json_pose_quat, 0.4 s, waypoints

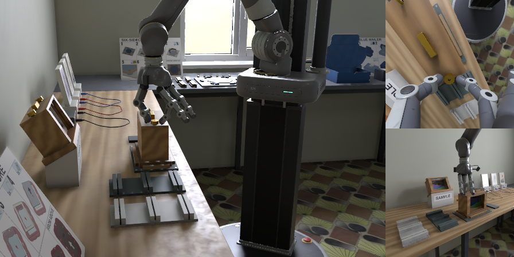R 411 -300 181, 0 2 -100, -1 100 2, 30, tips 0 -28 176, 30 125 157, 0 25 178, -30 125 157. Base. Camera 1735 382 596, -88 -36 -29, -39 92 2
{"arm": {"position": [0.411, -0.300, 0.181], "rotation": [0.001, -0.005, 1.000, 0.010], "gripper": 0.030, "thumb": [0.000, -0.028, 0.176], "index": [0.030, 0.125, 0.157], "middle": [0.000, 0.025, 0.178], "ring": [-0.030, 0.125, 0.157]}, "base": [0.000, 0.000, 0.000]}

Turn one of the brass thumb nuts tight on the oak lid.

{"arm": {"position": [0.411, -0.300, 0.180], "rotation": [0.001, 0.002, 1.000, 0.010], "gripper": 0.019, "thumb": [0.000, -0.024, 0.176], "middle": [0.000, 0.018, 0.178], "ring": [-0.030, 0.124, 0.157]}}
